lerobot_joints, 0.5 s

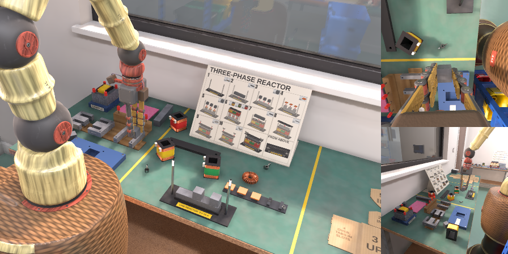R joints 1 -11 39 121 1 30 84, 386 1 179, 1 1 -100, -100 -7 -1, 29. Torso joints 264. Base. Camera -445 -601 878, 75 35 -56, 46 -89 6
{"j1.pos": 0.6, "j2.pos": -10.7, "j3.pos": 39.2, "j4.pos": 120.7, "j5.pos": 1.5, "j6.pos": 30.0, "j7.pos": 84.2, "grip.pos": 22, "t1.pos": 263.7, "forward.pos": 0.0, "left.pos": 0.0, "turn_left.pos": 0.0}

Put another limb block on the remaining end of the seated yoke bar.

{"j1.pos": 21.3, "j2.pos": -12.4, "j3.pos": 36.6, "j4.pos": 121.0, "j5.pos": -0.2, "j6.pos": 34.6, "j7.pos": 65.5, "grip.pos": 0, "t1.pos": 263.7, "forward.pos": 0.1, "left.pos": 0.0, "turn_left.pos": 0.0}
